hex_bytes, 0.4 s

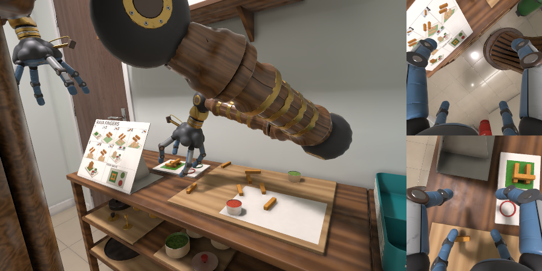R -122 306 854, -43 88 21, 86 33 39, 125, tips 0 -72 179, 72 0 179, 0 73 179, -72 0 179. L -495 7 738, 18 98 4, 85 -14 -51, 195, tips 0 110 179, 110 0 179, 0 -110 179, -110 0 179. Camera 411, -1 23 97, 100 6 0

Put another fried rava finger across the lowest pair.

5477E67AE80F7EC7CE5B08008008008008008008008008008008008007FD8077FE800800800000800800800800800800800800800800800800
